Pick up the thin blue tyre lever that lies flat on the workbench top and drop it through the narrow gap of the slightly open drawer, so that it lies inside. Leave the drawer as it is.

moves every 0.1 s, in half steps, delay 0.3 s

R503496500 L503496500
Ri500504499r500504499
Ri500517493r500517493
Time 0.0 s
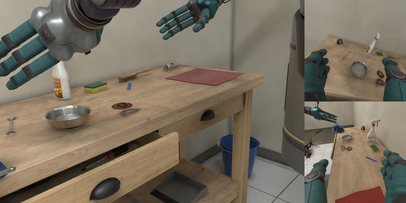C518 R527525588429547447442505582201t500381732i537616735m500616735r463616735e650410577 L429526433437537568563473573202t500620732i537383734m500383734r463383734e513386362

Ri500528487r500528487
Ri500537478r500537478
hold
Ri500520485r500520485
Ri500511491r500511491
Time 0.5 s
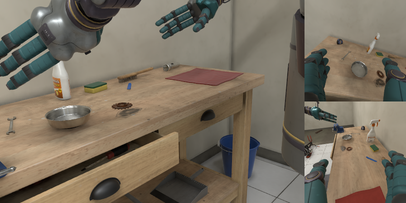C518 R527525588429547447442505582201t500381732i537643723m500616735r463643723e649410577 L429525433437537568563473573202t500620732i537383734m500383734r463383734e513386362

hold
Rt500501500
R497502497499506499500t500506500m500494500 L501496490
R486510494499516496500t500512500m500489500 L496496476
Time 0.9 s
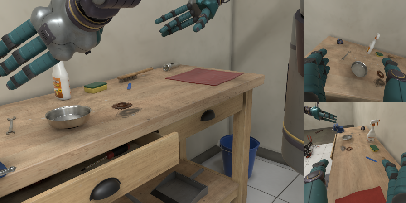C518 R527525588429547447442505582201t500380732i537663707m500616735r463663707e649410577 L429525433437537568563473573202t500620732i537383734m500383734r463383734e513386362

R473518490499530490500t500511500m500489500 L487496456
R460524486497542486500t500510499m500489499 L481496439
R450530485497550483500t500507500m500489500 L477496427
R448534485497554480500t500506500m500489500 L475498420
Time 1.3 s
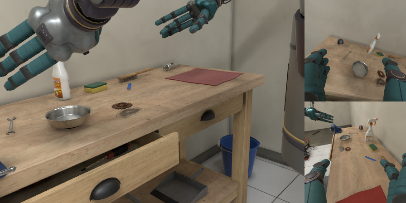C518 R523528588425548454451508587186t500391732i537664706m500606735r463664706e650408576 L428525429437537568563473573202t500620732i537383734m500383734r463383734e513386361

R453530488498552482500t500506500m500488500 L477498429
R462524490498544484500t500507500m500489500 L481496439
R469520495501538487500t500508500m500489500 L487496451
R476520490500530489500t500508500m500488500e510528518 L488494458
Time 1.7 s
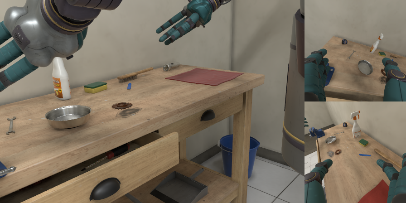C518 R512535586420556480486515598165t500399732i537664706m500593735r463664706e650403573 L422526413438537569564472572202t500620732i537383734m500383734r463383734e514387357

R484516485497522492500t500508500m500488500e475502497 L491496469
R486508492499516496500t500508500m500488500e439472474 L494496477
R486506497501514496500t500509499m500488500e426462464 L496498482
R487504501503514494500t500510500m500488500e432468464 L496496482
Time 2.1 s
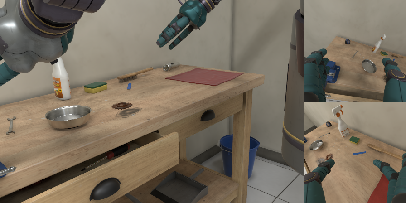C518 R506540584423563496509517598142t500407732i537664706m500578735r463664706e650405574 L420525405438537569564473572202t500620732i537383734m500383734r463383734e513389355

R490506501501514493500t500510500m500488500e435472464 L498494482
R490506499500516494500t500510500m500488500e432472461 L498494482
R489506497500516494500t500510500m500488500e428472457 L498494482
R484508496500518492500t500510500m500488500e415470447 L496496482
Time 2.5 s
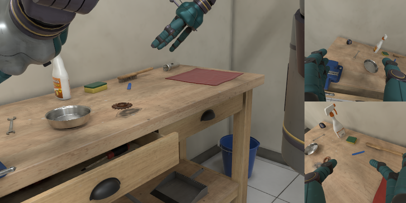C518 R503542584424565503519517597118t500417732i537664706m500564735r463664706e638398567 L418526401437537569563473572202t500620732i537383734m500383734r463383734e513390354

R479510496500520492500t500510500m500488492e402470434 L497498483
R475510495500524492500t500511500m500488485e392470422 L497496486
R477514494501526490500t500511500m500488479e391476414 L499496487
R477512494501526490500t500512499m500489483e392480410 L499494487
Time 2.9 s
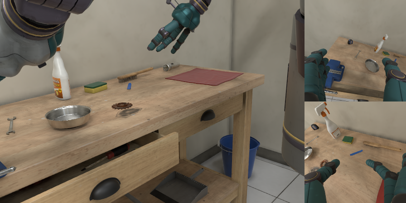C518 R499544584428568511531518593092t500428732i537664706m500549733r463664706e624393559 L417525397437537568563473573202t500620732i537383734m500383734r463383734e513390353

R477512494501524490500t500512499m500490490
R477512494501524490500t500512497m500490497
R477512494501524490500t500512491m500494499e386494385
R476514493501524490500t500511486m500495500e380500371
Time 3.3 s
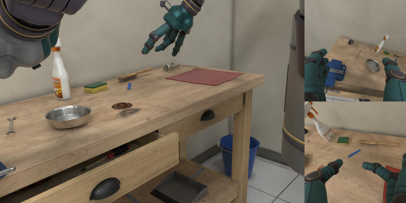C518 R494548583434573521547518587064t500441732i537664706m500534711r463664706e607390545 L416525395437537569563473573202t500620732i537383734m500383734r463383734e513391352

R474512492501526490500t500511481m500496500e382510361
R470516493501530487500t500511484e379524349
R466518492501534487500t500510490e380538342
R460520492501536487500t500508496e387550347
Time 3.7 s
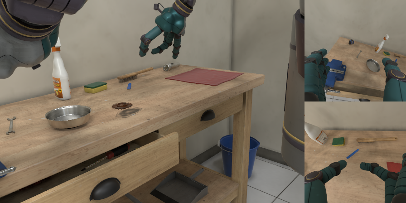C518 R489552582443577529561516578041t500457718i537664706m500527711r463664706e588389526 L416526395437537568563473573202t500620732i537383734m500383734r463383734e513391352

R456526490501542484500
R446534492501550482500t500504501
R441542489501556479500t500504501
R441546489501556479500t500503500i500499501m500498499r500499501
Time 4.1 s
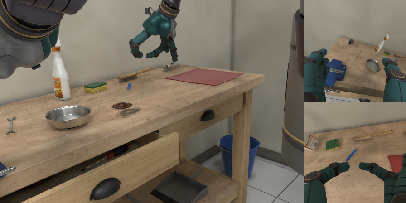C518 R482557582458582538579512560028t500468707i537664706m500525711r463664706e569397503 L416525395437537568563473573202t500620732i537383734m500383734r463383734e513390352

R448544490501550482500t500504499i500494505m500496498r500494505
R458542495503544486500t500500499i500500499m500499500r500500499
R467538496503536489500t500502500i500501499m500501501r500501499
R476532496501528493500e472606534
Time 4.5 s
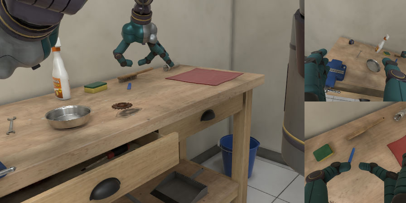C518 R471566580489588546597499526023t500471708i537663708m500523710r463663708e554418492 L416526395437537568563473573202t500620732i537383734m500383734r463383734e513390352

R486524500501520496500e488580535
Rm500501500
R501502504
R503496500500498503500
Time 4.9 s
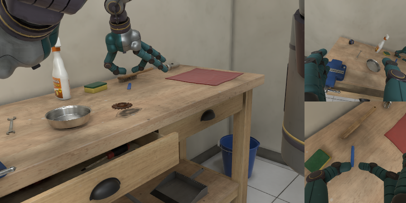C518 R466573579507588547599490503022t500473708i537664706m500524711r463664706e548439497 L416526395437537568563473573202t500620732i537383734m500383734r463383734e514390352

hold
hold
hold
R504496501
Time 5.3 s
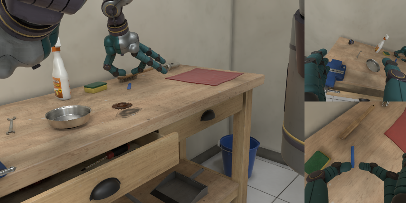C518 R466573579507588547600491502023t500473708i537664707m500524711r463664707e548440498 L416525395437537568563473573202t500620732i537383734m500383734r463383734e513390352

L504494499
L506492500
L506492500
R503496500
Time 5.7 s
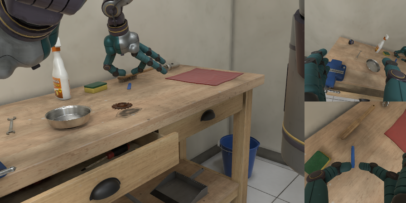C518 R466574579507588547600491502023t500473708i537664707m500524711r463664707e548440498 L416525395437537569563473573202t500620732i537383734m500383734r463383734e513390352

hold
hold
hold
R503510508e499524518
R502526516e500538534
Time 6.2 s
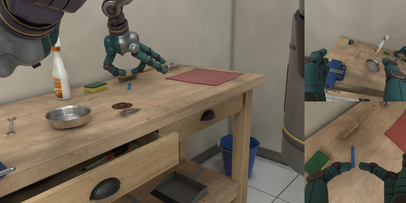C518 R466574579507588547600491502023t500473708i537664707m500524711r463664707e548440498 L416525395437537568563473573202t500620732i537383734m500383734r463383734e514390352

R500548520e503554542
R499560516500498503500e502558544
R503566508e502560541
R503560503500498503500e503556534
R503548500e504548527
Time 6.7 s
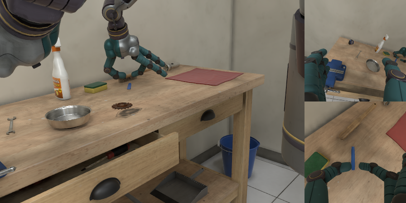C518 R465580582508588547599490502023t500473708i537664707m500524711r463664707e548448506 L416525395437537568563473573202t500620732i537383734m500383734r463383734e514390352

R503532500e502536516
R507524499e501530513
Rt500496504
Rt500495505
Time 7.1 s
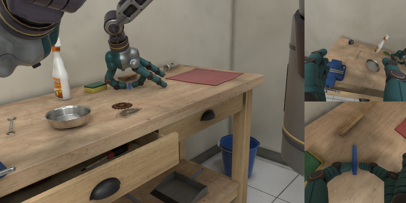C518 R464591583506588548600491503020t500476705i537664707m500524711r463664707e549455511 L416525395437537568563473573202t500620732i537383734m500383734r463383734e514390352

Rt500495506
Rt500494507
R511516497t500493507
R511508497t500492508
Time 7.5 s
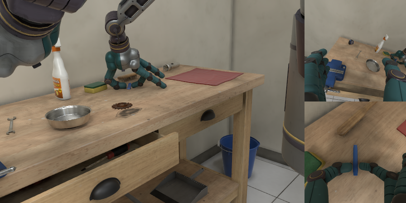C518 R464591583505588547600492503020t500476704i537664707m500524710r463664706e550455512 L416525395437537569563473573202t500620732i537383734m500383734r463383734e514390353

R511504497t500500504m500495500
R508504497t500502502
Rt500503501m500495500
Rt500504501m500495500
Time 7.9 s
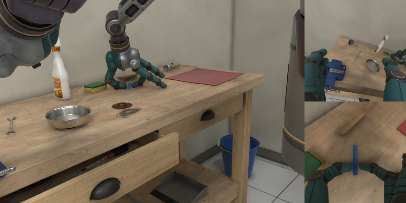C518 R464590583505588547600493503021t500475706i537664707m500524710r463664706e550453512 L416525395437537569563473573202t500620732i537383734m500383734r463383734e514390353

Rt500503501m500495500
Rt500503501m500495500
Rt500503501m500495500
Rt500499500i500499501m500498499r500499501
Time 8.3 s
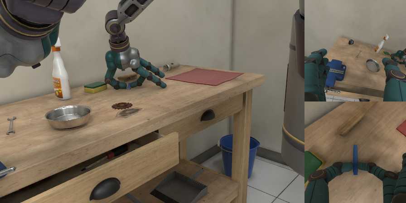C518 R464590583505588547600492503011t500478707i537664707m500518710r463664706e550454512 L416525395437537568563473573202t500620732i537383734m500383734r463383734e514390352

Rt500501498i500493506m500495496r500492506
Rt500503497i500490508m500492494r500490508
R508502500i500490508r500490508
R508496500t500505499i500490508m500492496r500490508
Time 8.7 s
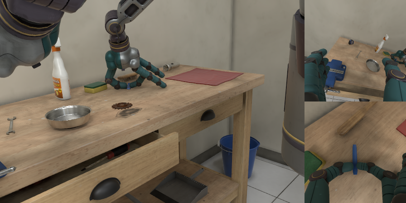C518 R464590583505588547600492503009t500479707i537664707m500516711r463664707e550454512 L416525395437537568563473573202t500620732i537383734m500383734r463383734e514390352

R506486500i500490507r500490508
R504472499i500489507r500490508
R501460496t500506497i500489507m500492496r500490507
R504452493i500489507m500493497r500489507
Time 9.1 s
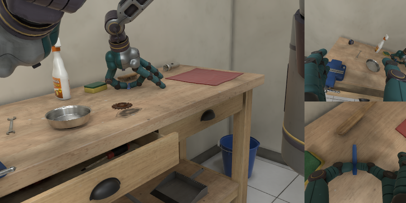C518 R465590583507588547600491503009t500478707i537651717m500515710r463656713e550453512 L416525395437537568563473573202t500620732i537383734m500383734r463383734e514390353

R504450490t500504498i500489506m500496498r500489507
R504452490i500490506r500489506
R503458491i500494503r500490506
R504464493t500503498m500496498r500493504
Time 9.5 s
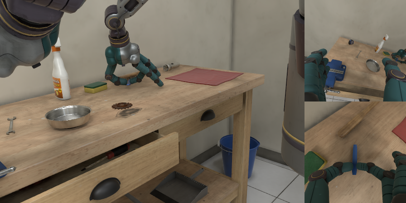C518 R465583582506588547600492503009t500478708i537638726m500516710r463643722e551445511 L416525395437537569563473573202t500620732i537383734m500383734r463383734e514390352

R503474494i500501499r500497501
R504486496i500503498r500500499
Ri500504498r500502499
hold
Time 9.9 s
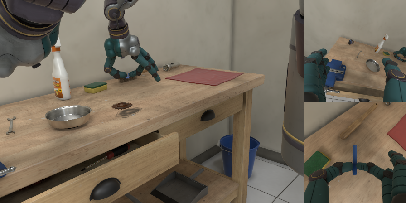C518 R465575580506588547600492503009t500479708i537630730m500516711r463632729e552440511 L416525395437537569563473573202t500620732i537383734m500383734r463383734e514390352

hold
Rr500501499
hold
R506492500
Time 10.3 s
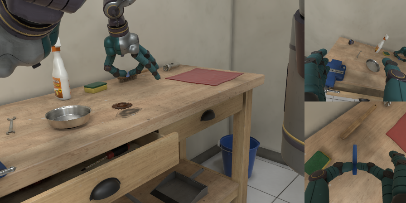C518 R465575580506588547600491503009t500479708i537634727m500516711r463634728e552440511 L416525395437537568563473573202t500620732i537383734m500383734r463383734e514390352

hold
R506492500
hold
hold
R504484482499504501500
